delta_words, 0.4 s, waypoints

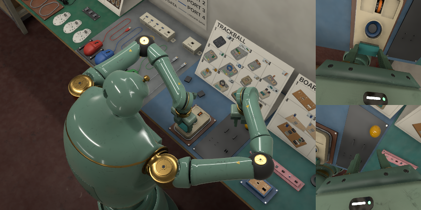R 226 1434 786, 1 100 0, 99 -1 -11, 48. L -21 1488 821, 0 100 1, 68 1 -73, 55. Base. Camera 1551, -8 84 53, 100 9 0

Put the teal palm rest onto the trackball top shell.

R right 0 L right 1 down 4 away 1 close 10 B500500500
